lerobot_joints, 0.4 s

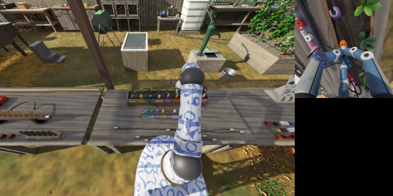R joints 6 51 -12 74 11 55 21, 618 -136 154, 2 -1 -100, 75 -67 2, 2, tips 0 -8 145, 8 4 145, -9 5 145. Torso joints 588. Base. Head 0 51. Camera 13 151 826, 63 0 -78, 0 -100 0
{"j1.pos": 6.4, "j2.pos": 50.7, "j3.pos": -12.2, "j4.pos": 74.0, "j5.pos": 11.5, "j6.pos": 55.1, "j7.pos": 21.1, "grip.pos": 1, "thumb_x.pos": 0.0, "thumb_y.pos": -8.0, "thumb_z.pos": 145.3, "index_x.pos": 7.9, "index_y.pos": 3.6, "index_z.pos": 144.6, "middle_x.pos": -9.2, "middle_y.pos": 4.7, "middle_z.pos": 145.1, "t1.pos": 587.8, "forward.pos": 0.0, "left.pos": 0.0, "turn_left.pos": 0.0, "pan.pos": -0.3, "tilt.pos": 51.1}

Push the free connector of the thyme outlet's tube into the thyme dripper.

{"j1.pos": 6.6, "j2.pos": 52.1, "j3.pos": -12.0, "j4.pos": 73.8, "j5.pos": 11.7, "j6.pos": 54.7, "j7.pos": 21.0, "grip.pos": 0, "thumb_x.pos": 0.0, "thumb_y.pos": 3.4, "thumb_z.pos": 138.5, "index_x.pos": -7.5, "index_y.pos": -4.2, "index_z.pos": 135.0, "middle_x.pos": 7.3, "middle_y.pos": -4.1, "middle_z.pos": 134.9, "t1.pos": 586.6, "forward.pos": -0.2, "left.pos": 0.0, "turn_left.pos": 0.0, "pan.pos": -0.2, "tilt.pos": 51.1}
